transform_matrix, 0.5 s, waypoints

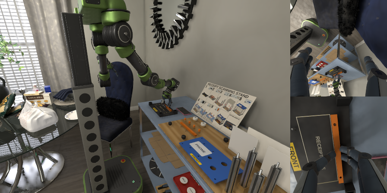R 587 13 30, 11 11 -99, 98 -16 9, 8, tips 0 -14 145, 12 11 146, -12 11 146. L 242 562 253, 16 -29 -94, 88 48 0, 126, tips 0 75 145, 12 -74 147, -12 -74 147. Base. Camera -163 -995 582, 43 83 -34, 89 -46 -2
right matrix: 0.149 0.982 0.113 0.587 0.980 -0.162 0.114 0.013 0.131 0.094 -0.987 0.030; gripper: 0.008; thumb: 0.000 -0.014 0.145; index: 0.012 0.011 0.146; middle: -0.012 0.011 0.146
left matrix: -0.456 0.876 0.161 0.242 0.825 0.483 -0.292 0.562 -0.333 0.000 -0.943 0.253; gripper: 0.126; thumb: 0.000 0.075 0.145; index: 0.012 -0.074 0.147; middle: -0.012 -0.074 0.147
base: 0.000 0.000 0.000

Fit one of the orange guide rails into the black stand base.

right matrix: 0.148 0.983 0.112 0.586 0.980 -0.161 0.114 0.013 0.130 0.093 -0.987 0.029; gripper: 0.017; thumb: 0.000 -0.019 0.145; index: 0.012 0.016 0.147; middle: -0.012 0.016 0.147
left matrix: -0.456 0.876 0.161 0.242 0.826 0.483 -0.290 0.562 -0.332 0.000 -0.943 0.253
